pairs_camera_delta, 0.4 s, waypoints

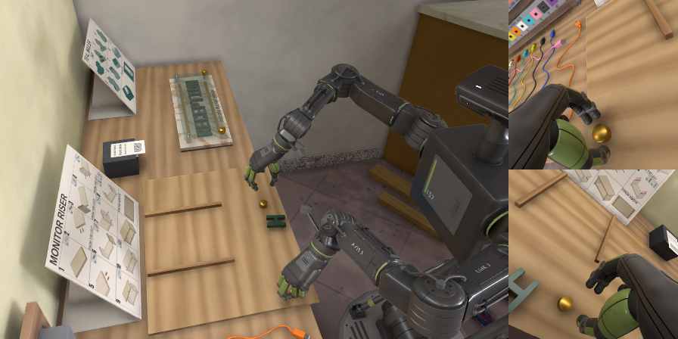R 30 45 1321, 3 76 65, -98 15 -13, 38, tips 15 20 124, 24 73 125, 6 73 125, -10 40 66, -22 39 60. L 107 306 1102, 2 74 67, 85 -37 38, 39, tips 15 -20 124, 23 -74 126, 6 -74 125, -10 -40 66, -21 -39 59. Base. Camera 984, 1 -76 -65

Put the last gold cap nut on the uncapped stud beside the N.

R: position x=+0 y=+0 z=+0 grip=-1 thumb thumb_x=+0 thumb_y=+0 thumb_z=+0 index index_x=+0 index_y=+0 index_z=+0 middle middle_x=+0 middle_y=+0 middle_z=+0 ring ring_x=+0 ring_y=+0 ring_z=-1 little little_x=+0 little_y=+0 little_z=+0 | L: position x=-1 y=+8 z=+6 grip=+1 thumb thumb_x=+0 thumb_y=+0 thumb_z=+0 index index_x=+0 index_y=+0 index_z=+0 middle middle_x=+0 middle_y=+0 middle_z=+0 ring ring_x=+0 ring_y=+0 ring_z=+0 little little_x=+0 little_y=+0 little_z=+0 | base forward=+0 left=+0 turn_left=+0.0
